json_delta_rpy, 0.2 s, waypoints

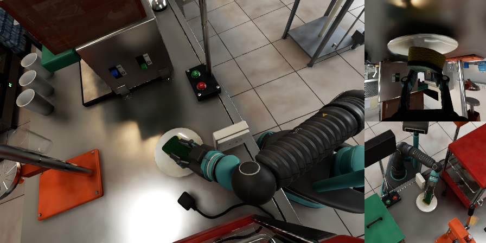R 495 366 1020, 84 -10 -53, 11 99 0, 38. Camera 334 451 1521, 35 -30 -89, -88 -43 -20

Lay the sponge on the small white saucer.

{"arm": {"position": {"x": 3.1, "y": -0.6, "z": -4.2}, "grip": 0.38}}
